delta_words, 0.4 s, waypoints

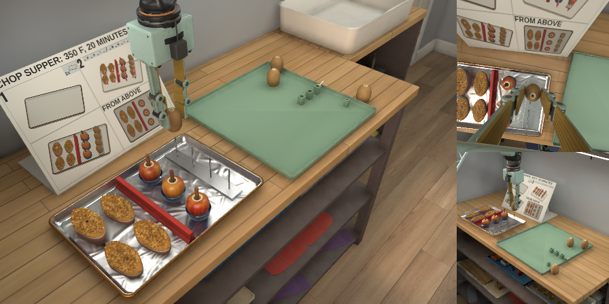R -143 576 823, 1 100 1, 67 -1 74, 44. Camera 728, -1 65 76, 100 1 0

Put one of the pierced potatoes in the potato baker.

R down 36 tipleft 1 close 8
